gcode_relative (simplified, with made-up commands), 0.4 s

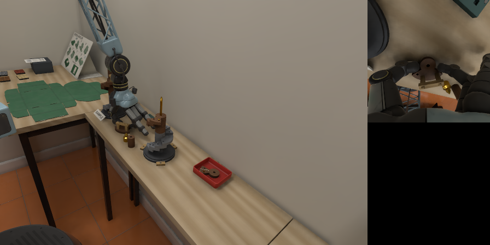R 578 -108 10, 2 -11 -99, 14 -98 11, 40, tips 0 -33 158, 30 124 157, 0 30 160, -30 123 158. Camera -22 -760 550, 74 44 -50, 55 -83 9

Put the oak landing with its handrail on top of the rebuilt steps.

G91 G1 X0.0 Y-0.1 Z0.0 A0.0 B0.0 C0.0 S27.3
M100 (thumb) 0.0 5.0 -0.5
M100 (middle) 0.0 -6.9 -0.1
